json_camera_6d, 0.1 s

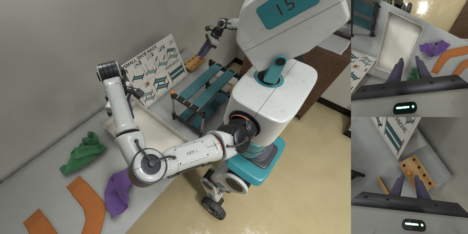R 175 -433 1367, -48 57 66, -15 -80 58, 36. L -190 18 782, 2 58 81, -19 80 -57, 42. Base. Camera 960, -2 -58 -81
{"right": {"position": [0.175, -0.433, 1.367], "rotation": [-0.864, -0.179, -0.470, -0.150, -0.800, 0.581], "gripper": 0.036}, "left": {"position": [-0.190, 0.018, 0.782], "rotation": [0.981, 0.144, -0.127, -0.191, 0.802, -0.566], "gripper": 0.042}, "base": [0.000, 0.000, 0.000]}

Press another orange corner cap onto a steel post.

{"right": {"position": [0.175, -0.434, 1.366], "rotation": [-0.865, -0.178, -0.470, -0.150, -0.801, 0.580], "gripper": 0.036}, "left": {"position": [-0.190, 0.017, 0.782], "rotation": [0.981, 0.144, -0.127, -0.191, 0.802, -0.566], "gripper": 0.042}, "base": [0.000, 0.000, 0.000]}
